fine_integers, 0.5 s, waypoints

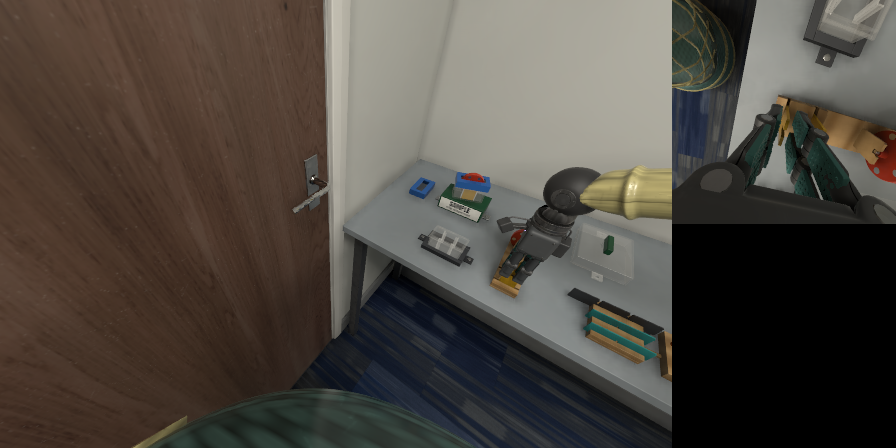R 655 -198 71, 0 0 -100, 97 -25 0, 17. Camera 126 33 583, 67 30 -68, 41 -91 0
65498,-19833,7098,24872,19191,17,1650

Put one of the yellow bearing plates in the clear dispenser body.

65544,-19887,7375,24878,19170,28,0
